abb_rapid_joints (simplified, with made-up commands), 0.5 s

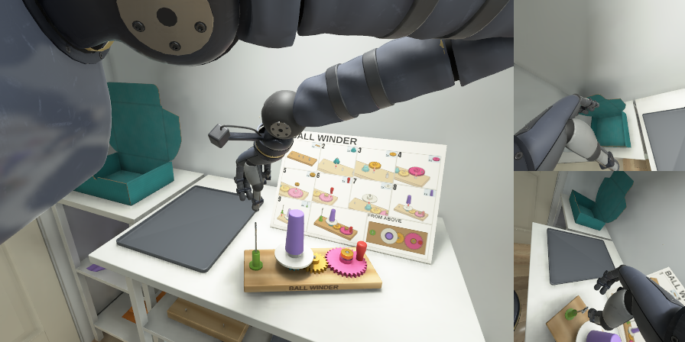R joints 40 92 -79 142 25 -38 55, 330 -275 198, 0 0 -100, 91 40 0, 35, tips 15 22 124, 23 72 125, 6 71 125, -10 40 65, -21 40 59. L joints 104 17 -72 81 66 -96 59, 608 32 549, 0 0 -100, -100 0 0, 96, tips 15 12 123, 21 -106 124, 4 -106 125, -13 -107 122, -28 -104 102. Torso joints 834. Camera -181 -282 476, 92 -1 -39, -1 -100 0
T_ROB_R: MoveAbsJ [39.5,92.1,-79.2,142.3,25.1,-38.2,54.7], v10, fine, tool0;
T_ROB_R: g_MoveTo 34.5;
T_ROB_R: Set_thumb [15.0,21.8,124.5];
T_ROB_R: Set_index [23.4,71.5,125.4];
T_ROB_R: Set_middle [6.3,71.1,125.1];
T_ROB_R: Set_ring [-9.9,40.3,65.1];
T_ROB_R: Set_little [-21.4,39.8,58.9];
T_ROB_L: MoveAbsJ [103.9,16.8,-72.1,80.5,66.4,-96.4,58.9], v10, fine, tool0;
T_ROB_L: g_MoveTo 96.0;
T_ROB_L: Set_thumb [15.1,12.0,123.1];
T_ROB_L: Set_index [21.1,-105.7,124.2];
T_ROB_L: Set_middle [4.0,-106.2,125.3];
T_ROB_L: Set_ring [-12.5,-106.9,121.5];
T_ROB_L: Set_little [-28.1,-104.4,102.2];
Set_torso [833.6];

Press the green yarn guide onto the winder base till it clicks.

T_ROB_R: MoveAbsJ [52.5,70.2,-78.1,137.1,35.3,-57.9,53.4], v300, fine, tool0;
T_ROB_R: g_MoveTo 34.6;
T_ROB_R: Set_thumb [15.2,21.9,124.5];
T_ROB_R: Set_index [23.3,71.5,125.5];
T_ROB_R: Set_ring [-9.9,40.0,65.4];
T_ROB_R: Set_little [-21.4,38.8,59.8];
T_ROB_L: MoveAbsJ [104.0,16.9,-72.1,80.8,66.4,-96.5,59.1], v10, fine, tool0;
